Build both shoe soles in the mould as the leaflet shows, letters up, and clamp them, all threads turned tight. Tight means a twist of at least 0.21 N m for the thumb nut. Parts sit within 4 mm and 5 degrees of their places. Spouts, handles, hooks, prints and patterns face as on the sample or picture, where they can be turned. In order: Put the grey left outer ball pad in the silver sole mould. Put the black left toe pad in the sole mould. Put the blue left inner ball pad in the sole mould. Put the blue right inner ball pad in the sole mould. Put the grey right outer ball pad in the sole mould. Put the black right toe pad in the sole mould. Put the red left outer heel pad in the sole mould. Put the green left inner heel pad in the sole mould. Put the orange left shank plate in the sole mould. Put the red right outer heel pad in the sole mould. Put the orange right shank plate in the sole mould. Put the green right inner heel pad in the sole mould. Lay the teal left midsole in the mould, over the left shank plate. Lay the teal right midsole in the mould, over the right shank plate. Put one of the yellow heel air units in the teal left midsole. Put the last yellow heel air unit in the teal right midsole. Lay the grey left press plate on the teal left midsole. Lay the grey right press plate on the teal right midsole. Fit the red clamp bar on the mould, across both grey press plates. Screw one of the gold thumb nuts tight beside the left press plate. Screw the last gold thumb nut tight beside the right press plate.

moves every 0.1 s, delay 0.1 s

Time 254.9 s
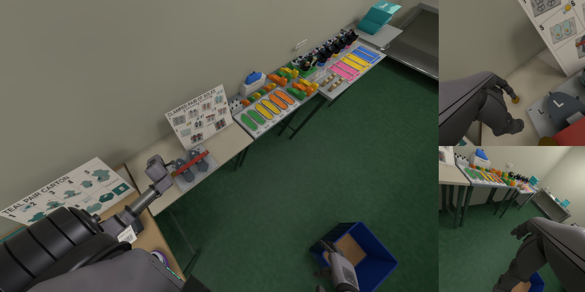C564 R600672216500600500552500586096t515488623i526605624m505606625r484606622l460602603e582600117 L415708320501600500568500427028t515483625i523424626m505456574r489460566l473463559e398641229 E532564

L469532524500454501500
L473533520500461501500
L479530515499470501500
L488523508499482500500
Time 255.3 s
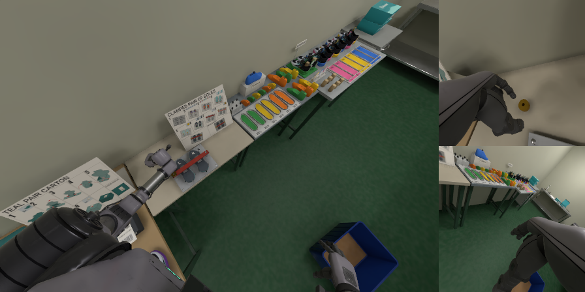C564 R600672216500600500552500586096t515488623i526605624m505606625r484606622l460602603e582600117 L403720330500600501598500480028t515483625i523424626m505456574r489460566l473463559e408646248 E532564

L495513504500492500500
L499507500
L500503500
L500501501500500500500
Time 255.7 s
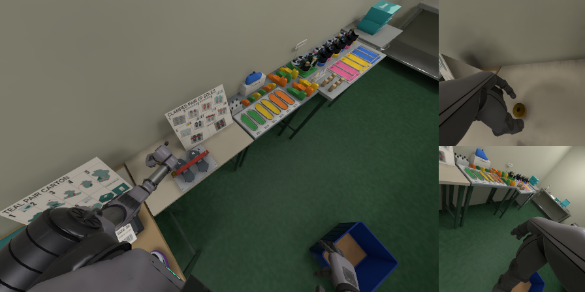C564 R600672216500600500552500586096t515488623i526605624m505606625r484606622l460602603e582600117 L399726332500600500600500497028t515483625i523424626m505456574r489460566l473463559e414646256 E532564

hold
L500500500
hold
L500502499t500497500i500503500
L499509498500499501500t500495500i500505500
